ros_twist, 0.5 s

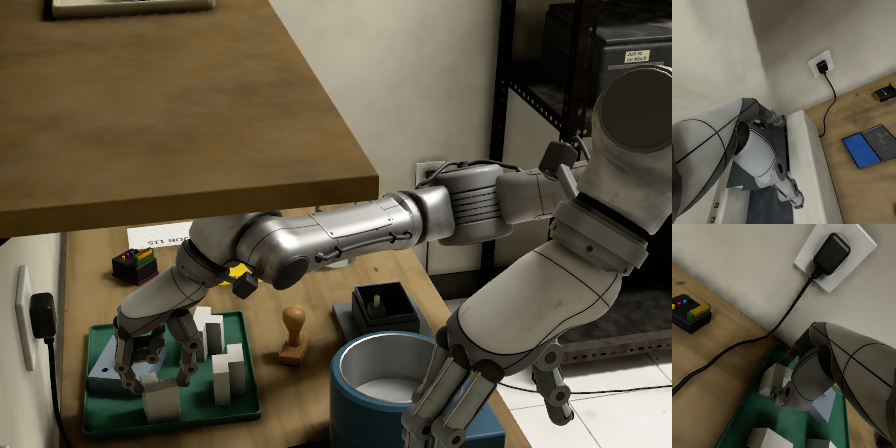R 754 -537 58, 0 0 -100, 96 -28 0, 23, tips 14 22 134, 16 77 136, 7 47 80, -10 44 71. L 673 -27 318, 0 0 -100, -100 0 0, 104, tips 9 10 133, 25 -112 135, 6 -113 135, -11 -113 131. Base. Camera 1039 397 773, -44 -77 -47, -87 49 0

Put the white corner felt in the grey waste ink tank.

right_twist: {linear: {x: 0.000, y: 0.000, z: 0.000}, angular: {x: 0.00, y: 0.00, z: 0.00}}
right_gripper: {position: 0.007}
right_thumb: {thumb_x: -0.001, thumb_y: 0.007, thumb_z: -0.002}
right_index: {index_x: 0.000, index_y: -0.004, index_z: -0.002}
right_middle: {middle_x: 0.000, middle_y: 0.000, middle_z: -0.006}
right_ring: {ring_x: 0.000, ring_y: 0.000, ring_z: -0.006}
left_twist: {linear: {x: 0.000, y: 0.000, z: 0.000}, angular: {x: 0.00, y: 0.00, z: 0.00}}
left_gripper: {position: 0.104}
left_thumb: {thumb_x: 0.000, thumb_y: 0.000, thumb_z: 0.000}
left_index: {index_x: 0.000, index_y: 0.000, index_z: 0.000}
left_middle: {middle_x: 0.000, middle_y: 0.000, middle_z: 0.000}
left_ring: {ring_x: 0.000, ring_y: 0.000, ring_z: 0.000}
cmd_vel: {linear: {x: 0.000, y: 0.000}, angular: {z: 0.000}}
